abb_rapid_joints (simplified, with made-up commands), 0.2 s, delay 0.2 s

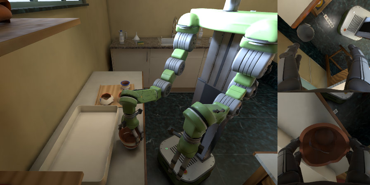R joints -21 34 10 69 119 148 30, 580 -3 77, 0 0 -100, -35 94 0, 108, tips 18 -64 147, 18 60 147, -18 62 147, -18 -65 148. L joints 11 -23 89 52 107 163 115, 464 270 146, 0 -1 -100, -94 -33 0, 126, tips 18 74 147, 18 -74 147, -18 -74 147, -18 74 147. Torso joints 691. Base. Camera 773 451 701, -39 -73 -57, -88 48 -1
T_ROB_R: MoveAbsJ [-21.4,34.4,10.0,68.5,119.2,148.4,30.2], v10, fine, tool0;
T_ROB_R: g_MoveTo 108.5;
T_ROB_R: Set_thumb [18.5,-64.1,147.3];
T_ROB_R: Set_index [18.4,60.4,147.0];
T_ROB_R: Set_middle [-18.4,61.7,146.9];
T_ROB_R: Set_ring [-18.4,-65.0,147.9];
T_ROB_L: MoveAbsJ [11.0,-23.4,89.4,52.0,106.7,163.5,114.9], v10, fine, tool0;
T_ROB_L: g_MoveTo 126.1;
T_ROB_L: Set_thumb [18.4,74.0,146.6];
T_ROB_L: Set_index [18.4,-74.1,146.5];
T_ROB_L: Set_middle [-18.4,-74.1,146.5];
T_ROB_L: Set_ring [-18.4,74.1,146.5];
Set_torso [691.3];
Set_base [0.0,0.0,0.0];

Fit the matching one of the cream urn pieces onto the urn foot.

T_ROB_R: MoveAbsJ [-21.7,34.0,8.6,69.7,121.4,145.5,33.2], v40, fine, tool0;
T_ROB_R: g_MoveTo 93.3;
T_ROB_R: Set_thumb [17.1,-34.9,149.4];
T_ROB_R: Set_index [20.4,14.5,144.9];
T_ROB_R: Set_middle [-16.4,15.8,145.9];
T_ROB_R: Set_ring [-16.4,-28.7,151.9];
Set_base [0.1,0.0,0.0];
